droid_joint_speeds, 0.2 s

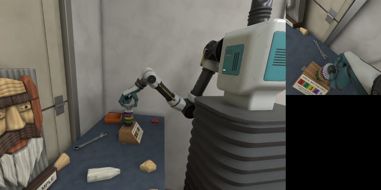R joints 9 10 123 1 -96 17, 443 -288 1018, 1 1 -100, 97 -25 1, 13, tips 17 27 107, 17 67 108, 7 44 74, -10 40 65, -22 40 58. Torso joints 449. Base. Camera 494 480 1275, -17 -96 -23, -99 16 4

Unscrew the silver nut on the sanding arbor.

[0.24, -0.77, -0.48, -1.72, -0.13, 1.13, 0.87, 0.000, 0.000, 0.000, 0.000, 0.000, 0.000, 0.000, 0.000, 0.000, 0.000, 0.000, 0.000, 0.005, -0.001, 0.005, 0.000, 0.000, 0.000, 0.00]
